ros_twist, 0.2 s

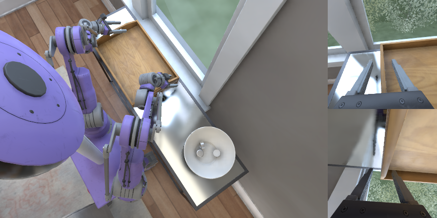R 417 164 860, 62 0 -78, 1 100 0, 56. L 352 615 876, 84 0 -55, -1 -100 0, 56. Camera 92 -206 1960, 17 23 -96, 83 -55 2

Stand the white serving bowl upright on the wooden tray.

right_twist: {linear: {x: -0.103, y: -0.047, z: 0.136}, angular: {x: 0.28, y: 0.03, z: -0.05}}
right_gripper: {position: 0.056}
left_twist: {linear: {x: -0.022, y: 0.002, z: 0.115}, angular: {x: 0.00, y: 0.00, z: 0.00}}
left_gripper: {position: 0.055}
